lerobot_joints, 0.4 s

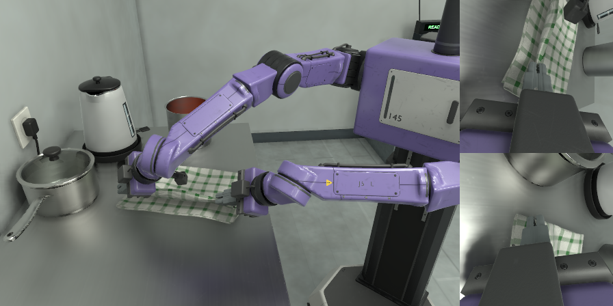R joints 105 4 -13 39 -19 -74 59, 686 -484 961, 7 -73 -68, -48 -62 62, 2. L joints 79 -9 93 49 -52 -45 15, 565 -267 964, 8 -83 -55, -62 -47 63, 3. Torso joints 741. Camera 1044 199 1478, -63 -58 -51, -67 74 -2
{"right_j1.pos": 105.3, "right_j2.pos": 3.8, "right_j3.pos": -12.9, "right_j4.pos": 38.5, "right_j5.pos": -19.1, "right_j6.pos": -73.6, "right_j7.pos": 58.8, "right_grip.pos": 2, "left_j1.pos": 79.2, "left_j2.pos": -8.6, "left_j3.pos": 92.7, "left_j4.pos": 49.5, "left_j5.pos": -52.5, "left_j6.pos": -44.8, "left_j7.pos": 14.7, "left_grip.pos": 3, "t1.pos": 741.5}

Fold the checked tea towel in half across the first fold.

{"right_j1.pos": 98.1, "right_j2.pos": 3.7, "right_j3.pos": -12.8, "right_j4.pos": 29.0, "right_j5.pos": -18.7, "right_j6.pos": -76.9, "right_j7.pos": 58.3, "right_grip.pos": 5, "left_j1.pos": 76.4, "left_j2.pos": -9.5, "left_j3.pos": 94.1, "left_j4.pos": 45.4, "left_j5.pos": -50.3, "left_j6.pos": -45.1, "left_j7.pos": 11.2, "left_grip.pos": 0, "t1.pos": 741.6}
